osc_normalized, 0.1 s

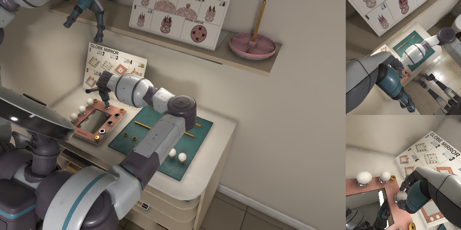R 713 259 77, 0 1 -100, 71 70 1, 29, tips 21 32 153, 33 81 155, 8 81 154. L 574 154 588, -68 0 -74, -71 27 65, 119, tips 21 14 152, 30 -130 154, 6 -130 154. Base. Camera -89 -512 1017, 65 28 -70, 42 -91 3

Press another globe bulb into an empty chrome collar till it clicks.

[0.000, 0.000, 0.000, 0.000, 0.000, 0.000, 0.77, 0.000, 0.000, 0.000, 0.000, 0.000, 0.000, 0.000, 0.000, 0.000, 0.000, 0.000, 0.000, 0.000, 0.000, 0.000, -1.00, 0.000, 0.000, 0.000, 0.000, 0.000, 0.000, 0.000, 0.000, 0.000, 0.000, 0.000, 0.000]
